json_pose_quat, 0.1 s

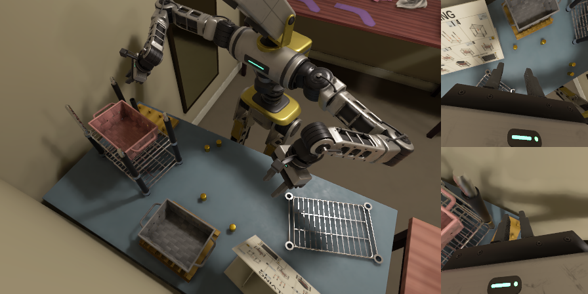R 430 -447 275, 38 -64 -67, -61 -72 34, 20. L 418 334 329, 38 -17 -91, -43 -91 -1, 44. Base. Camera 733 463 986, -38 -42 -82, -71 70 -2
{"right": {"position": [0.430, -0.447, 0.275], "rotation": [0.279, 0.878, -0.252, 0.297], "gripper": 0.020}, "left": {"position": [0.418, 0.334, 0.329], "rotation": [0.043, 0.954, -0.214, 0.208], "gripper": 0.044}, "base": [0.000, 0.000, 0.000]}

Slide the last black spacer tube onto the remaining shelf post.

{"right": {"position": [0.431, -0.448, 0.271], "rotation": [0.278, 0.877, -0.253, 0.298]}, "left": {"position": [0.418, 0.335, 0.329]}}
